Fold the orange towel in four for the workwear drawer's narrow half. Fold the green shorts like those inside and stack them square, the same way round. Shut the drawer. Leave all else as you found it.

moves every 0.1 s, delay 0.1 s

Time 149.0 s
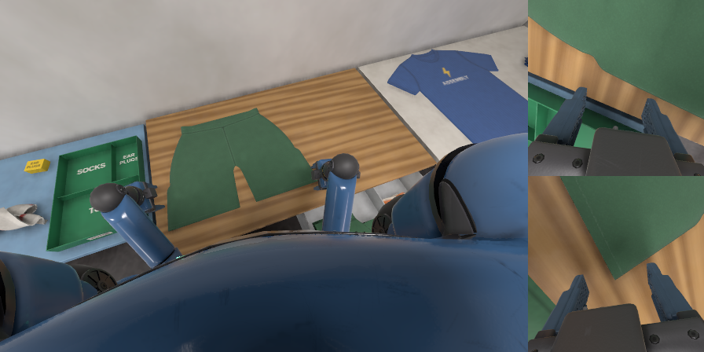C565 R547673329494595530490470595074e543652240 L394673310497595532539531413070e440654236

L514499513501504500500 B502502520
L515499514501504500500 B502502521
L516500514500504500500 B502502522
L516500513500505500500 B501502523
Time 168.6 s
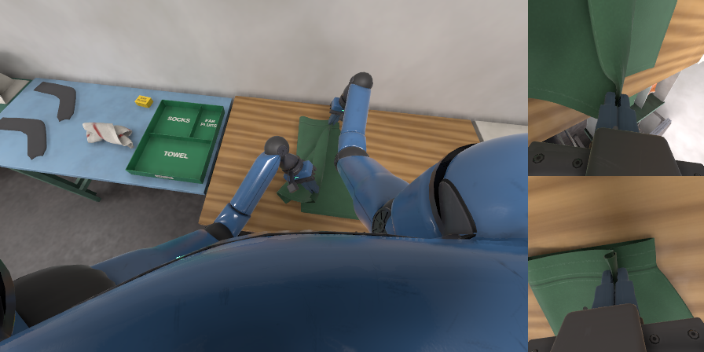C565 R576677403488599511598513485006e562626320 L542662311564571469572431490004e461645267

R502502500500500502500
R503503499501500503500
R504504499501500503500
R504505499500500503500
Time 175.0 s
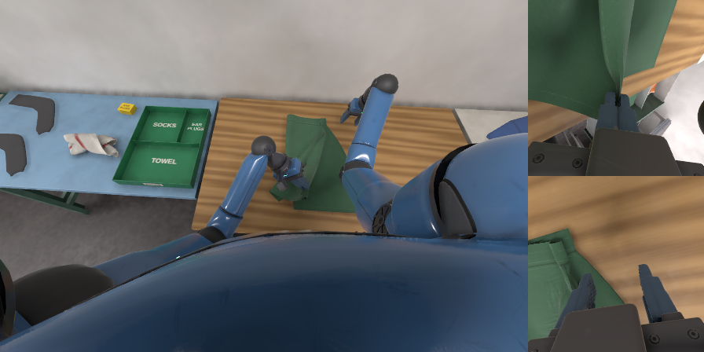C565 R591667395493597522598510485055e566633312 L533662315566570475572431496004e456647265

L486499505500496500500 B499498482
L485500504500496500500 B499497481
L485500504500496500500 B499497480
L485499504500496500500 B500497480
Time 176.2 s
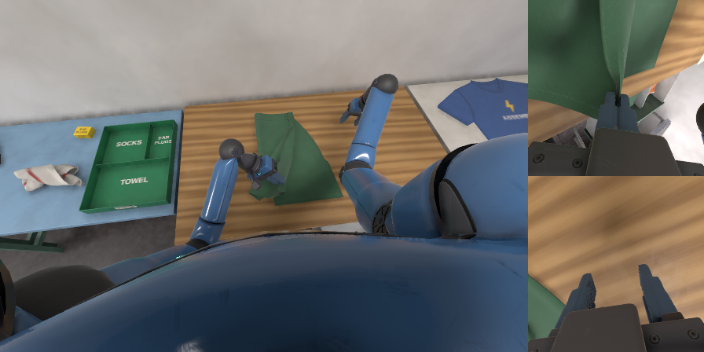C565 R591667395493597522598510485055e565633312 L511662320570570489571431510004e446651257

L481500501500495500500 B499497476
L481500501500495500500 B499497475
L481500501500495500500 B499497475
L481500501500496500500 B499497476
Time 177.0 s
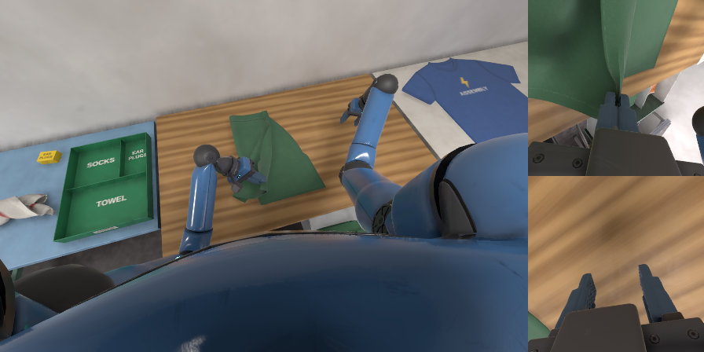C565 R591667395493597522598510485055e566633312 L494662321571570499569431521004e441653249

L482500498500495500500 B499497478
L483499498500496500500 B499497478
L483499499500496500500 B499497479
L484500498500496500500 B500497480
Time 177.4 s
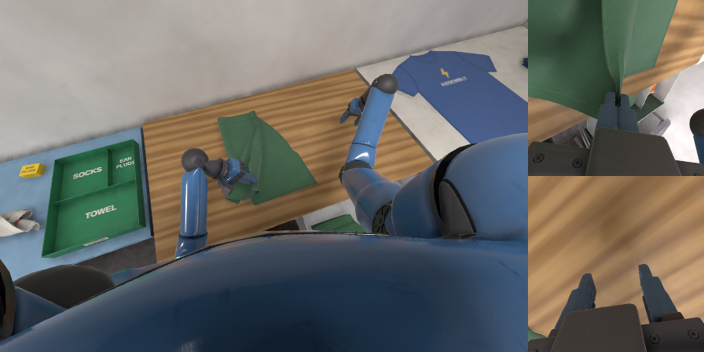C565 R591667395493597522598510485055e566633312 L486662321571570504567431525004e440653246

L484500498500496500500 B500497480
L485500498500496500500 B499497481
L486500498500496500500 B499498482
L487500497500496500500 B499498483
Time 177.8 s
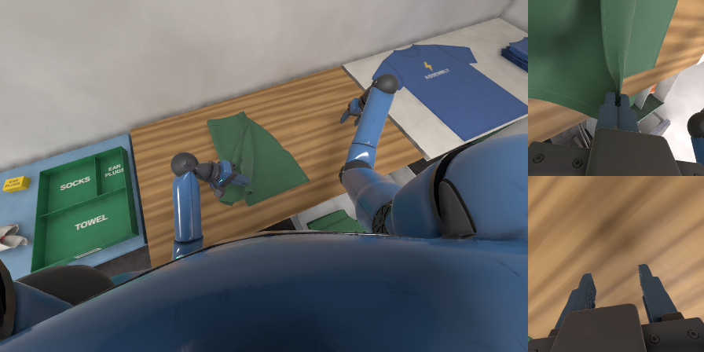C565 R591667395493597522598510485055e566633312 L479662320570570508566431530004e439653242

L487500497500497500500 B500498484
L488500498500497500500 B500498485
L489500498500497500500 B500498486
L490500498500498500500 B499498487
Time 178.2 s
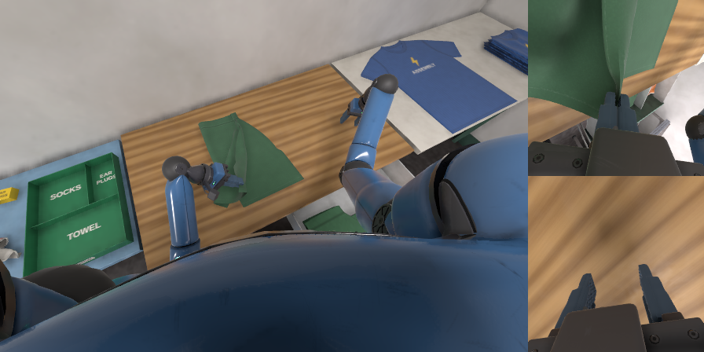C565 R591667395493597522598510485055e566633312 L474662319570570512564431533004e439654239

L491499498500498500500 B499498489
L493499498500498500500 B499499490
L493500498500498500500 B500499491
L494500498 B500499492
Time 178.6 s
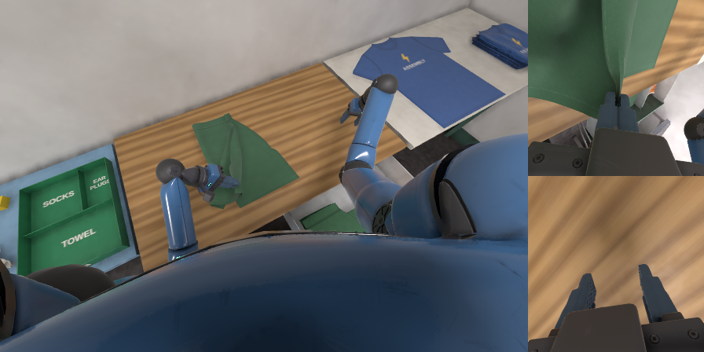C565 R591667395493597522598510485055e566633312 L470662318569571514563431535004e439654238

L495500499500499500500 B500499494
L497500499 B500499495
L498499499500499500500 B500500496
L498499499
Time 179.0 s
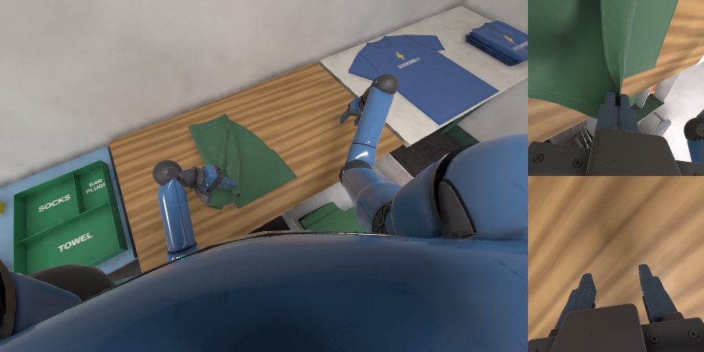C565 R591667395493597522598510485055e566633311 L468662318569571515563431536004e439654237

hold
hold
hold
hold
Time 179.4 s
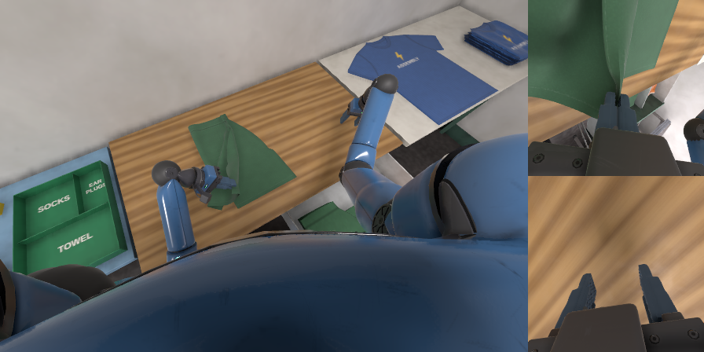C565 R591667395493597522598510485055e567633311 L468662318569571516563431536004e439654237

hold
L502497501501499501500
L505494502501498503500
L508492503502497506500
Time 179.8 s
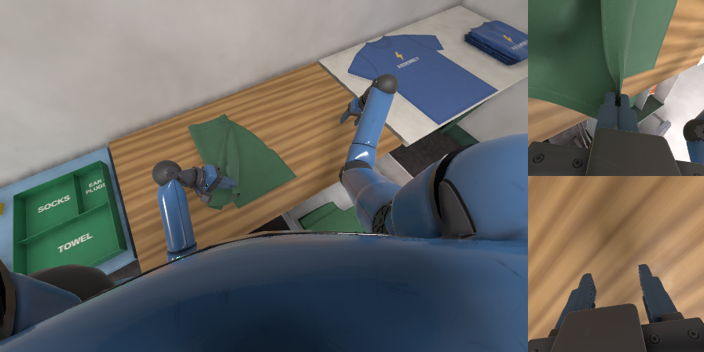C565 R591667395493597522598510485055e566633311 L468661318568571517563431536004e439654237

L511489504503496508500
L514488506503495509500
L515488507504494510500
L515490507504494511500
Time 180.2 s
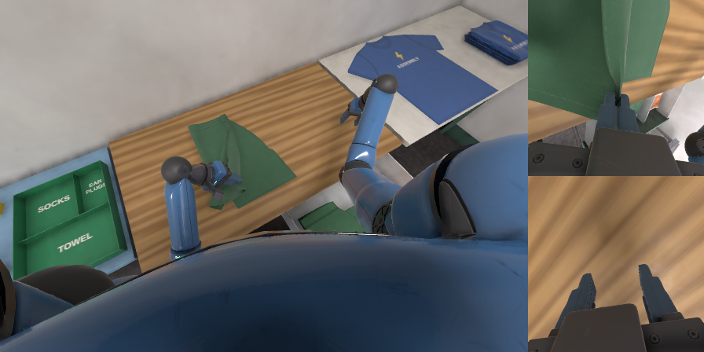C565 R591667395493597522598510485055e566633311 L473657320557579524569439538004e439654239

L515491507504494511500
L515493508504494511500
L515495508504494511500
L516497508503495510500
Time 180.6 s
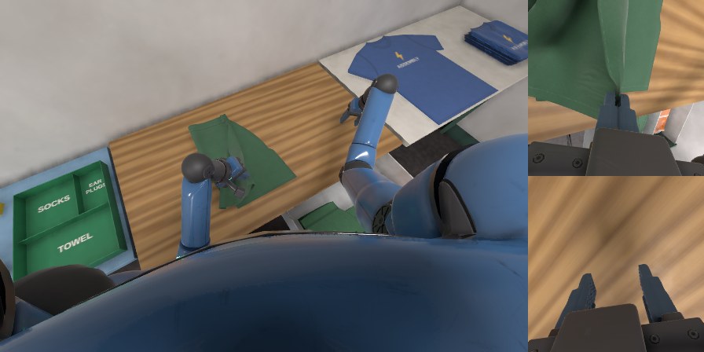C565 R591667395493597522598510485055e566633311 L480653324540585534575449541004e441653243

L516500508501496509500
L516503507500498508500
L517505507499499507500
L517507508498499507500
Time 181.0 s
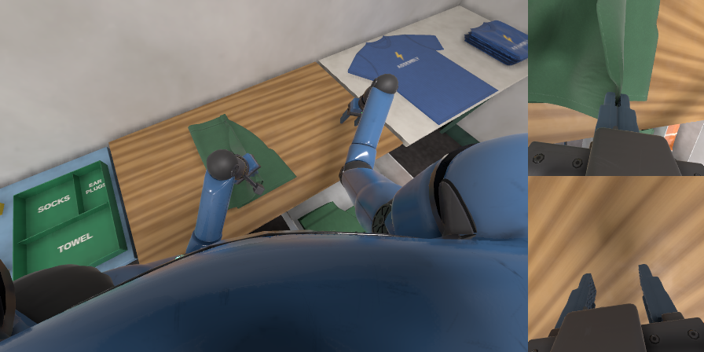C565 R591667395493597522598510485055e566633311 L487654327526589537579458544004e445653249

L516509508498500507500
L516510507498500506500
L516511507498499506500
L516512508498499507500
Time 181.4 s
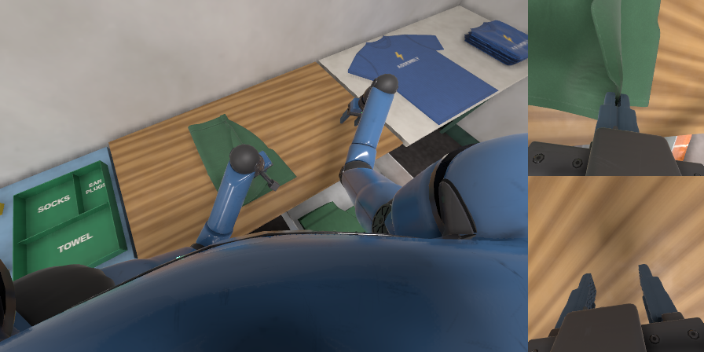C565 R591667395493597522598510485055e566633311 L495658331517593534583468546004e450651255

L516512508498500507500
L515511507498500507500
L514511507497500508500
L514511506495500509500
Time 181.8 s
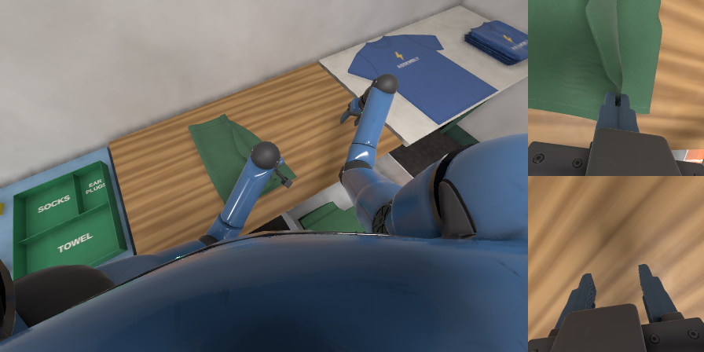C565 R591667395493597522598510485055e566633311 L501664334506595531585479548004e456649260

L514512506494500509500
L513513506494500509500
L512513506494500509500
L512514505494500509500
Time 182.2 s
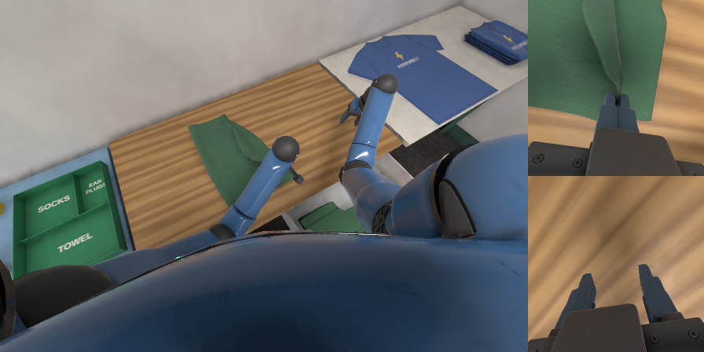C565 R591667395493597522598510485055e566633311 L507669337492597522587496549004e464645266

L512514505494500509500
L510513505495500509500
L508511504496500508500
L507508503497500505500
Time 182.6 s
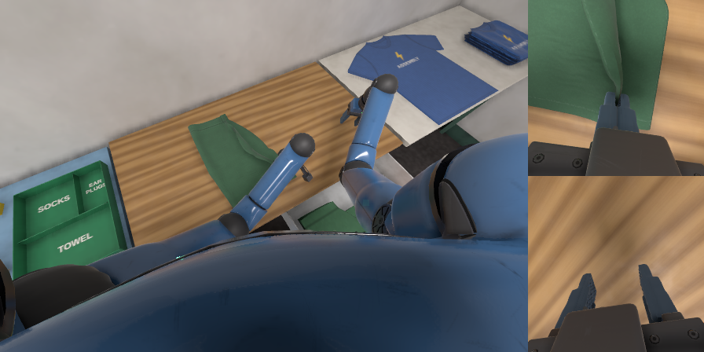C565 R591667395493597522598510485055e566633311 L512676339478597514586512549004e472639273

L505505502498500503500
hold
L500500500
hold
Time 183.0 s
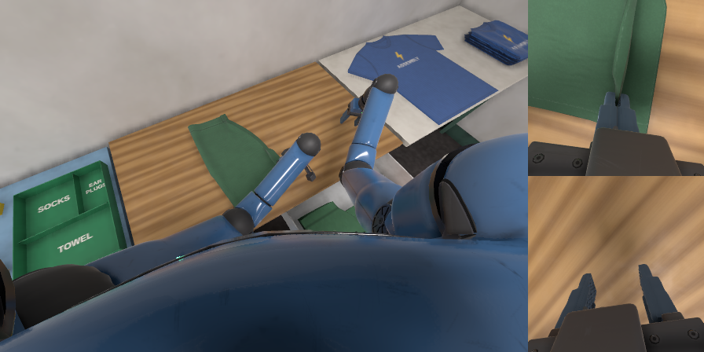C565 R591667395493597522598510485055e566633311 L514678340474596512586517549004e475636275

L500500500499500500500
hold
hold
hold
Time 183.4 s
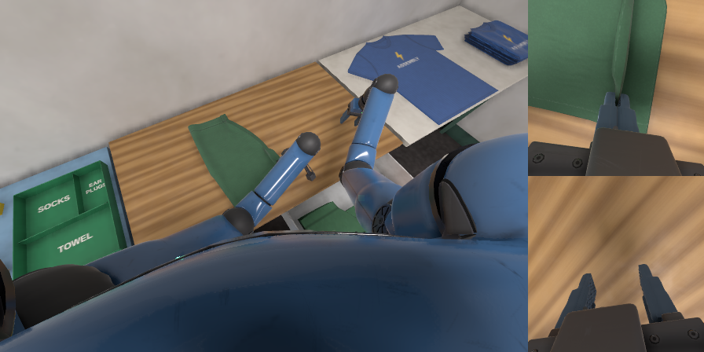C565 R591667395493597522598510485055e566633311 L514678340474596511586517549004e476636276

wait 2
L500500500500500501500
L501501500
L502502500499500502500
L502503500498500502500
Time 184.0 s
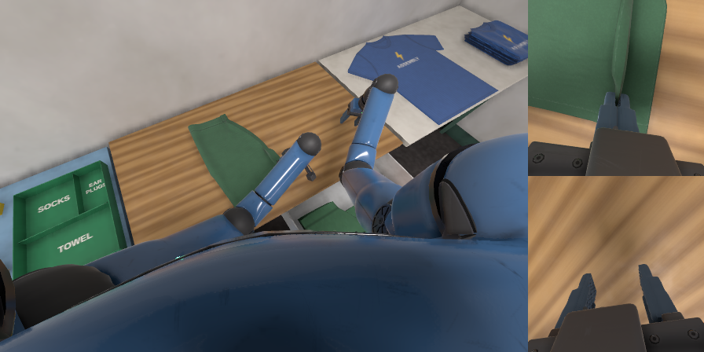C565 R591667395493597522598510485055e566633311 L514678340473596511585519549004e476636276

L502504500497500503500
L502504501497500503500
L503504501497500503500
L503504500497500503500
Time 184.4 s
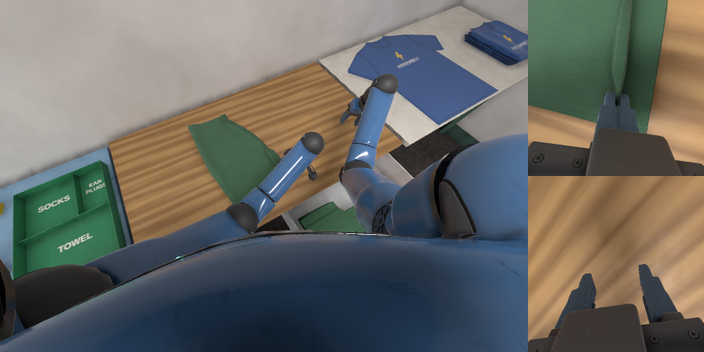C565 R591667395493597522598510485055e566633311 L515680340469595506584525548004e478633278

L503503500497500503500
L502503500498500502500
L502502501498500502500
L501502500
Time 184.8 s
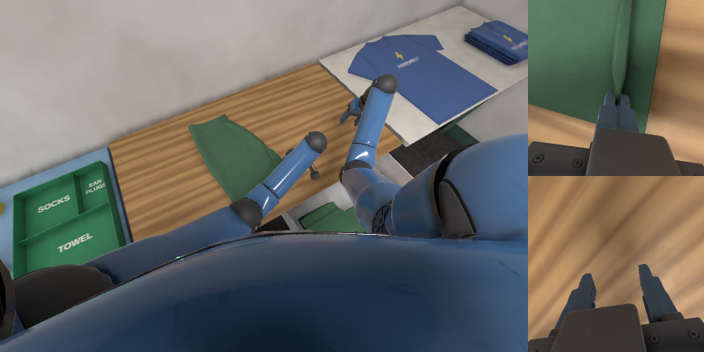C565 R591667395493597522598510485055e566633311 L516682340465594503583530547004e481630281

hold
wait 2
L501500500500500500510
L503499501501499499519
L504498502501499498500
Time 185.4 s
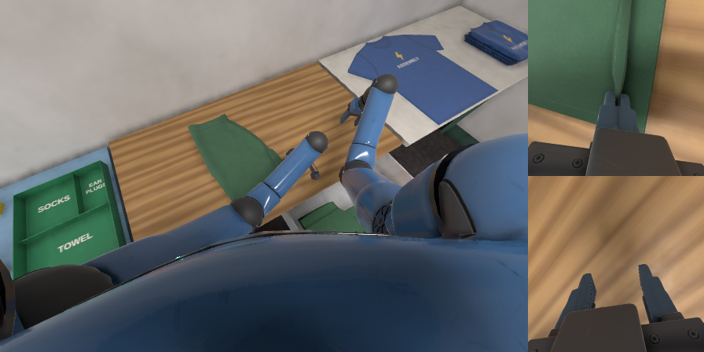C565 R591667395493597522598510485055e566633311 L516682340464593502583531546004e482629281

L505498503501500497520
L506498504502500497500
L507498504503500497504
L508499504503500496500
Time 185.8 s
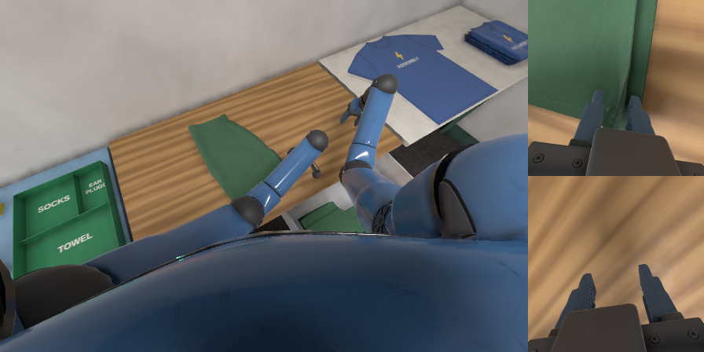C565 R591667395493597522598510485055e566633311 L518681342467594504584527548030e482629282

L508499504503500496505
L507498504503500496500
L506498503503501497503
L505497503503501497500
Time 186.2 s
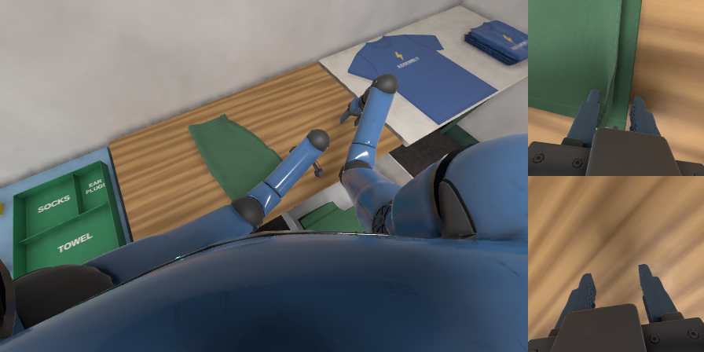C565 R591667395493597522598510485055e566633311 L522681344473596508585520549039e482629281

L504496503503500497500
L504495503503500497500
L503495502503500497505
L503493502503500497500
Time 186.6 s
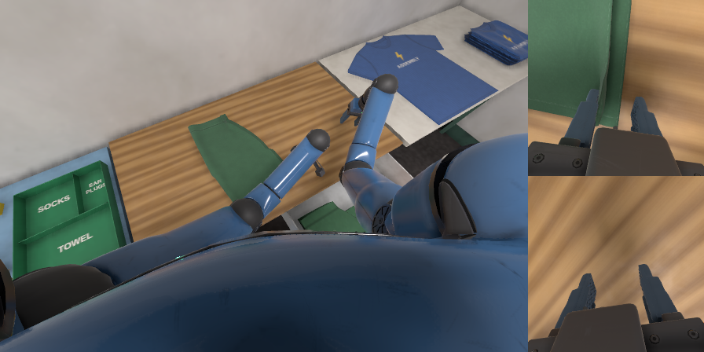C565 R591667395493597522598510485055e566633311 L524679345477597512586514549042e482630280

L502492502503500497500
L501492502503500497500
L501493501502500498503
L501495501501500499500
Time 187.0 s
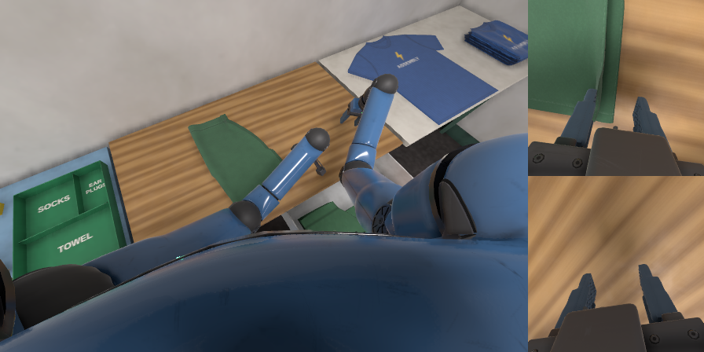C565 R591667395493597522598510485055e566633311 L525676346482597517587507549047e480631279

L500496501501500499500
hold
hold
hold
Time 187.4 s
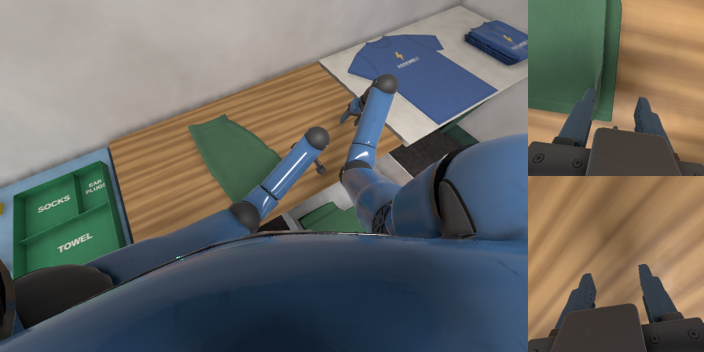C565 R591667395493597522598510485055e566633311 L525675346483597518587505550050e480632279

R500497500 L500498500
R500491500e500492500 L500492500e500492500
R500484500e500483500 L500483500e500484499
R500477499e500479500 L500476499e500479500
R499475499e500479501 L500475499e500479500
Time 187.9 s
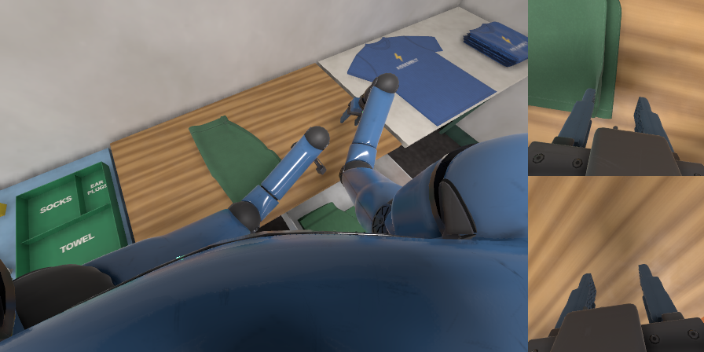C565 R591666395493597522598510485055e566632311 L525674346483597518587505550050e480632279

R500476500e500479501 L500477500e500479500
R500479500e500479500 L500479500e500480500
R500481500e500480500 L500480500e500480500
R500482499e500481499 L500481500e500481499
